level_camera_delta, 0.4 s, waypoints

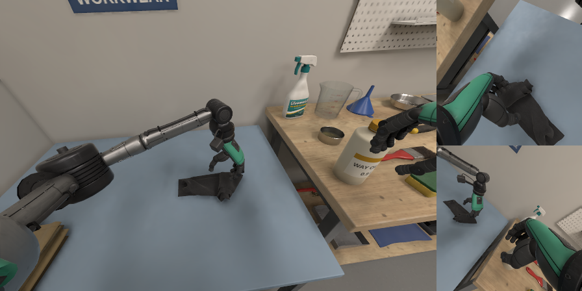R 294 205 209, -9 97 24, -34 -26 90, 30, tips 15 24 124, 21 69 125, 4 69 125, -13 70 122, -28 72 109. L 2 426 376, -44 90 4, -89 -44 9, 60, tips 15 -9 124, 21 -84 125, 4 -84 125, -13 -85 122, -27 -87 110. Base. Head 14 33. Camera 1317, -2 63 77, 100 3 0

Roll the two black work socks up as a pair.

R500500500500500500501t500500500i500500500m500500500r500500500l500501500 L508524504500497503492t500495500i500502500m500502500r500503500l500503500
